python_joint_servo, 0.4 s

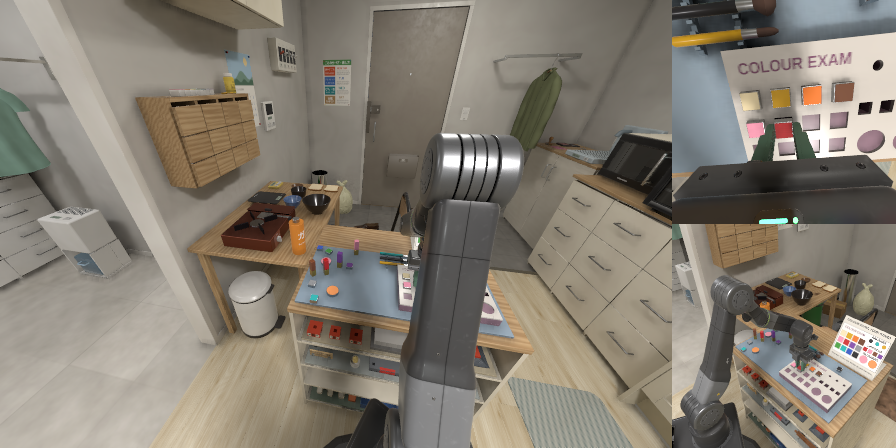R joints -25 34 90 0 55 1, 514 137 68, 0 0 -100, 41 -91 0, 25. Torso joints 335. Base. Camera -96 53 639, 69 50 -52, 58 -81 0
arm.servo_j([-0.431, 0.600, 1.578, -0.003, 0.965, 0.011])
arm.gripper.move(0.025)
torso.move(0.335)
base.move(0.000, 0.000, 0.000)

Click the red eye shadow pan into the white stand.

arm.servo_j([-0.431, 0.623, 1.591, -0.003, 0.929, 0.012])
arm.gripper.move(0.000)
